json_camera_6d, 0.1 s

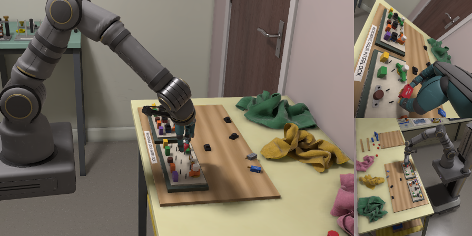R 21 73 1242, -4 91 42, 43 -37 82, 13, tips 12 21 104, 13 57 105, 5 37 53. Base. Camera 676, 4 -90 -43
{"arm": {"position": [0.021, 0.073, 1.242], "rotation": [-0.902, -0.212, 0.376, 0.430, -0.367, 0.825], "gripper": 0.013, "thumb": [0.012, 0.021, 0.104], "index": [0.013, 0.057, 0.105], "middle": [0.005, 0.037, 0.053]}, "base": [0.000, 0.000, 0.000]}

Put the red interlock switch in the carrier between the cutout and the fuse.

{"arm": {"position": [0.013, 0.076, 1.244], "rotation": [-0.971, -0.138, 0.193, 0.233, -0.402, 0.885], "gripper": 0.000, "thumb": [0.014, 0.031, 0.101], "index": [0.014, 0.047, 0.102], "middle": [0.005, 0.037, 0.053]}, "base": [0.000, 0.000, 0.000]}
